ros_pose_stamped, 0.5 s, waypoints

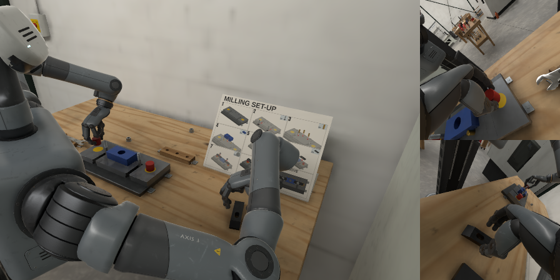R 524 -150 52, 0 0 -100, -59 80 0, 47, tips 17 15 123, 26 78 125, 6 78 124, -13 40 66. L 298 457 88, 0 -1 -100, 93 37 0, 25, tips 16 -24 124, 25 -65 124, 6 -65 125, -14 -43 56. Base. Camera 46 -587 637, 55 68 -49, 78 -62 2
right_pose: {position: {x: 0.5239, y: -0.1500, z: 0.0515}, orientation: {x: -0.313, y: 0.950, z: 0.000, w: 0.001}}
right_gripper: {position: 0.0465}
right_thumb: {thumb_x: 0.0171, thumb_y: 0.0151, thumb_z: 0.1235}
right_index: {index_x: 0.0264, index_y: 0.0780, index_z: 0.1245}
right_middle: {middle_x: 0.0056, middle_y: 0.0782, middle_z: 0.1242}
right_ring: {ring_x: -0.0131, ring_y: 0.0402, ring_z: 0.0663}
left_pose: {position: {x: 0.2985, y: 0.4571, z: 0.0884}, orientation: {x: 0.561, y: 0.828, z: -0.004, w: 0.005}}
left_gripper: {position: 0.0246}
left_thumb: {thumb_x: 0.0165, thumb_y: -0.0240, thumb_z: 0.1235}
left_index: {index_x: 0.0252, index_y: -0.0653, index_z: 0.1244}
left_middle: {middle_x: 0.0056, middle_y: -0.0649, middle_z: 0.1247}
left_ring: {ring_x: -0.0135, ring_y: -0.0426, ring_z: 0.0562}
base: {forward: 0.0000, left: 0.0000, turn_left: 0.000}

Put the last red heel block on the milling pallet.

right_pose: {position: {x: 0.5233, y: -0.1503, z: 0.0514}, orientation: {x: -0.312, y: 0.950, z: -0.001, w: 0.001}}
right_thumb: {thumb_x: 0.0172, thumb_y: 0.0145, thumb_z: 0.1235}
right_index: {index_x: 0.0265, index_y: 0.0780, index_z: 0.1245}
right_middle: {middle_x: 0.0056, middle_y: 0.0776, middle_z: 0.1242}
right_ring: {ring_x: -0.0134, ring_y: 0.0409, ring_z: 0.0657}
left_pose: {position: {x: 0.2977, y: 0.4567, z: 0.0843}, orientation: {x: 0.561, y: 0.828, z: -0.002, w: 0.004}}
left_gripper: {position: 0.0103}
left_thumb: {thumb_x: 0.0178, thumb_y: -0.0377, thumb_z: 0.1205}
left_index: {index_x: 0.0243, index_y: -0.0596, index_z: 0.1227}
left_middle: {middle_x: 0.0056, middle_y: -0.0582, middle_z: 0.1217}
left_ring: {ring_x: -0.0133, ring_y: -0.0417, ring_z: 0.0569}
base: {forward: 0.0001, left: 0.0000, turn_left: 0.001}
